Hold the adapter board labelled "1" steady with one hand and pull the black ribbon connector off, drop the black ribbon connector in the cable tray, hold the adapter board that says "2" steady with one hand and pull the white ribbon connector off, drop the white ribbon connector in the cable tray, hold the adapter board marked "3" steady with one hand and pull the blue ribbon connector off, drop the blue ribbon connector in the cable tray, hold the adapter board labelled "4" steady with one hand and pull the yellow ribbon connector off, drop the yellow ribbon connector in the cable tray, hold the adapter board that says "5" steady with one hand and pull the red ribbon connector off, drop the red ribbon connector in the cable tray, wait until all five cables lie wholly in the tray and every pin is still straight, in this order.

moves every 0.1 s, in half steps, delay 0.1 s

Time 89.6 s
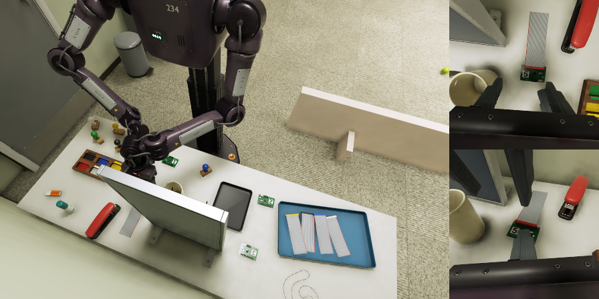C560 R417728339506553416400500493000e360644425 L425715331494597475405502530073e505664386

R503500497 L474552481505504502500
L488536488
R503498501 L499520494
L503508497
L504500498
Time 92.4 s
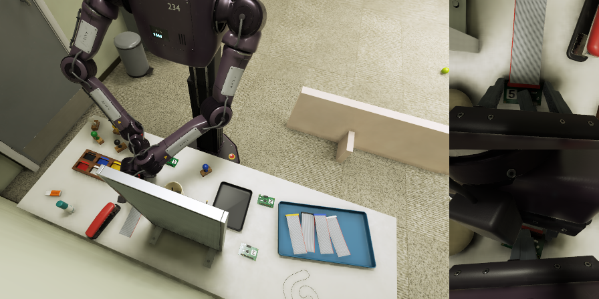C560 R418739328508553416400500490000e369649420 L417739326494598479405500531067e494658379

R495548518513500505500
hold
hold
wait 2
L498500496
L498502495
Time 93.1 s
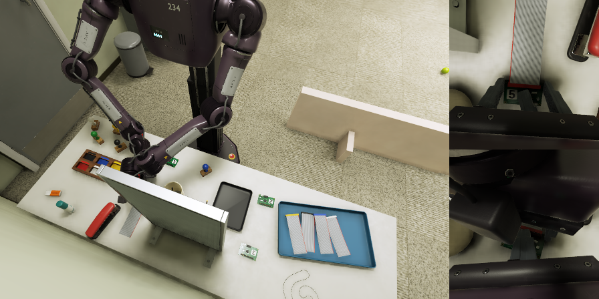C560 R418739328508553415400500491000e369649420 L417740326494598479405500531067e494658379

hold
hold
hold
L501500497500500500474
hold
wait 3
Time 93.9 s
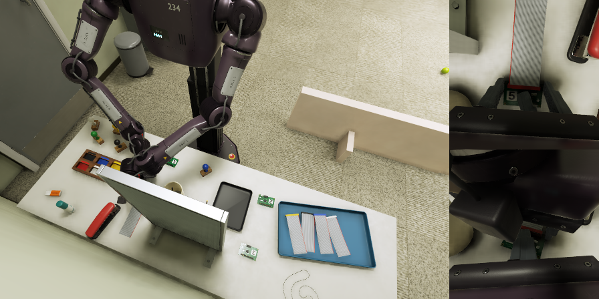C560 R418739328508553415400500491000e369649420 L416740325494598479405501531067e493658379

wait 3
L497498499
L495492498501500502500
L493488499500500500500
L491488500498500495500
L493488499496500495500
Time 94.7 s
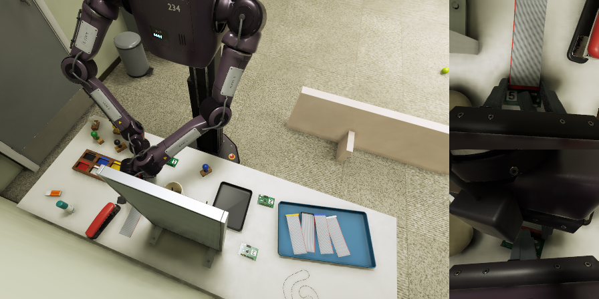C560 R418739328508553415400500491000e369649420 L416740325494598480405501531055e493658379

L497488497498500501500
L498488496501500508500
L498488496504500514500
L498486496503500512500
L495488498498500501500
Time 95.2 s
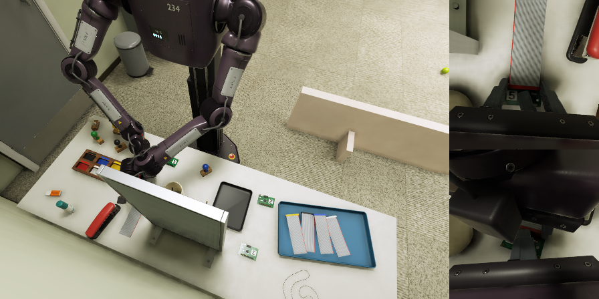C560 R418739328508553415400500491000e369649420 L416739325493598480405500531055e494659379

L495486498497500493500
L495484498
L497484497
L504492500
L504488500500500500500
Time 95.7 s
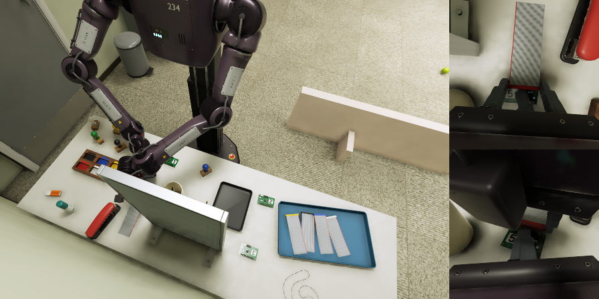C560 R418739328508553415400500491000e369649420 L415735325493598479405500531055e494658379

L502484499
L502480499
L501476497
L501480497
hold
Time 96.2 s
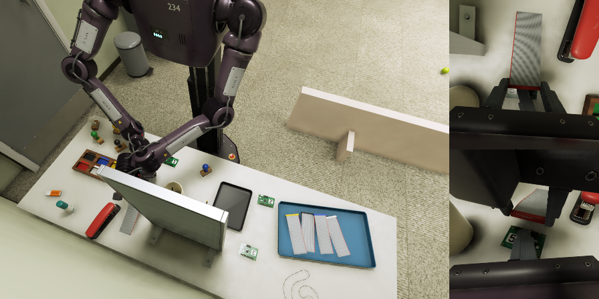C560 R418739328508553415400500491000e369649420 L416730325492597479405499532055e495659379

hold
hold
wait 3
L498502501
hold
L499502498
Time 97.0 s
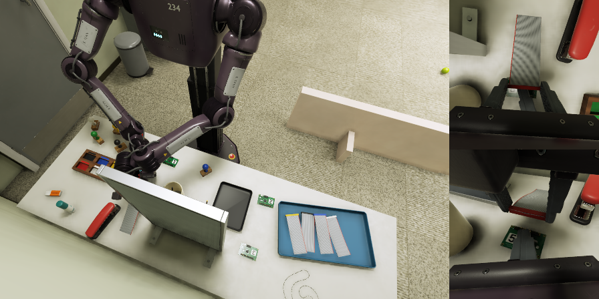C560 R418739328508553415400500491000e369649420 L416729325493598479405500531055e496659380

hold
hold
R500524511508498503500
R502502505501498502500
R503488501500500500500
R503474507 L503496503
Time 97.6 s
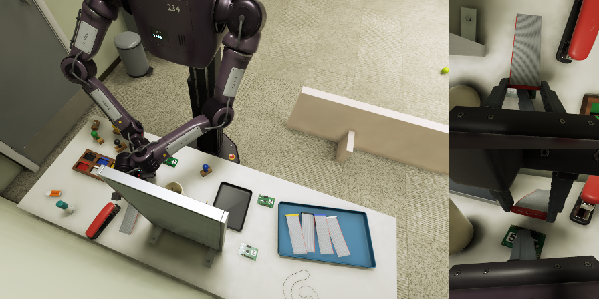C560 R418739329508552415400500490000e369649420 L415729325493598479405500531055e495659380

R499452531 L506486508498504501500
R492442556503502501500 L510476513495506502500
R480440573503508501500 L520460520491512504500
R469444582502514499500 L531448530489518505500
R463450584502516499500e459472545 L549442542487522506500e575526537
